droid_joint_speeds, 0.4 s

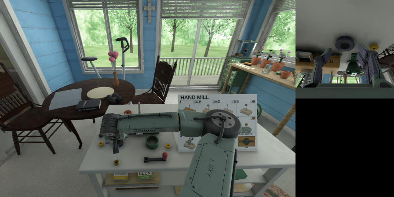R joints 36 102 -89 129 71 -75 78, 666 226 40, 47 17 -87, -35 94 0, 74. Torso joints 596. Base. Camera 246 11 551, 86 10 -50, 12 -99 0

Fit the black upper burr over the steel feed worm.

[-0.01, -0.04, -0.06, 0.00, -0.07, 0.01, 0.02, 0.38, 0.000, 0.000, 0.000, 0.000]
